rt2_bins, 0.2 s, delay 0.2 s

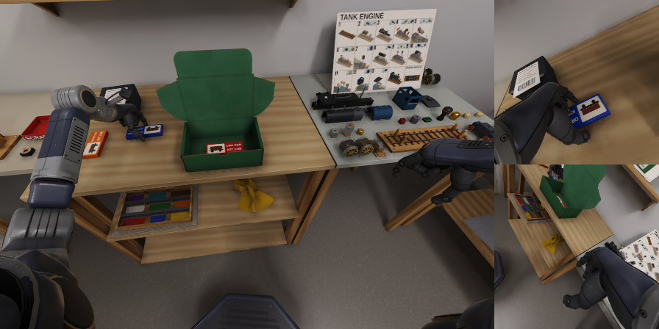R 368 -332 961, 0 1 -100, 77 64 0, 44, tips 15 6 124, 15 87 125, 6 43 74, -10 40 66, -21 39 60. L 641 405 837, 6 -25 -97, -97 -25 1, 45, tips 15 -6 124, 15 -87 126, 6 -44 74, -10 -40 66, -21 -39 60. Base. Camera 110 5 1312, 64 4 -77, 6 -100 0

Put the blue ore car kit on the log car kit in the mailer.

0 128 128 128 128 128 128 138 128 128 128 128 128 128 128 128 128 128 128 128 128 128 128 128 128 128 128 128 128 158 128 122 128 128 134 128 128 128 126 128 128 125 128 128 126 128 128 128
